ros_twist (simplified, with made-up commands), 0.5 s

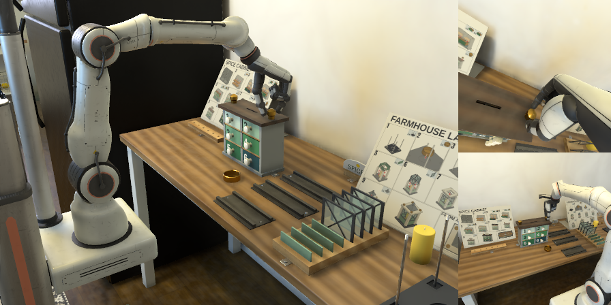R 663 -7 234, 1 0 -100, 97 -25 0, 17, tips 19 39 177, 24 93 177, 9 63 99, -14 59 88, -31 57 80. Base. Camera -218 -1162 694, 48 78 -39, 85 -53 -2

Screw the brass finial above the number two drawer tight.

twist: {linear: {x: 0.000, y: 0.000, z: 0.000}, angular: {x: 0.00, y: 0.00, z: 0.00}}
gripper: {position: 0.000}
thumb: {thumb_x: -0.013, thumb_y: 0.035, thumb_z: -0.002}
index: {index_x: 0.017, index_y: -0.035, index_z: -0.005}
middle: {middle_x: 0.000, middle_y: 0.000, middle_z: 0.000}
ring: {ring_x: 0.000, ring_y: 0.000, ring_z: 0.000}
little: {little_x: 0.000, little_y: 0.000, little_z: 0.000}
cmd_vel: {linear: {x: 0.000, y: 0.000}, angular: {z: 0.000}}
